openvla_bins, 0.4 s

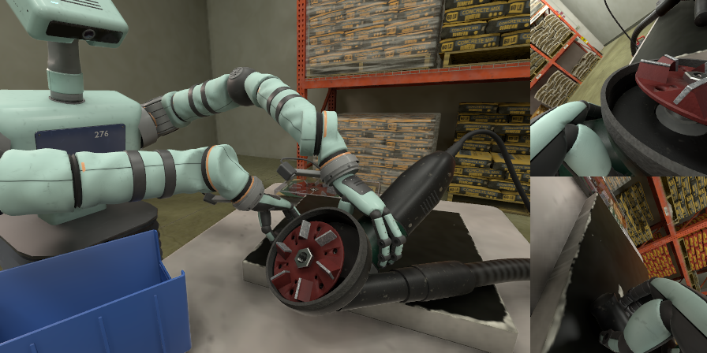R 41 128 527, 29 95 9, 82 -29 49, 23, tips 14 25 103, 17 61 106, 3 60 106. L 150 112 413, 7 98 19, -61 -11 79, 55, tips 1 -6 103, 22 -73 106, 6 -75 105. Camera 1066, -3 -96 -27

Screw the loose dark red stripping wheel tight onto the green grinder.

127 129 126 128 128 128 25 127 128 129 128 128 128 128 127 127 127 130 127 128 128 128 129 128 128 128 128 128 128 128 128 128
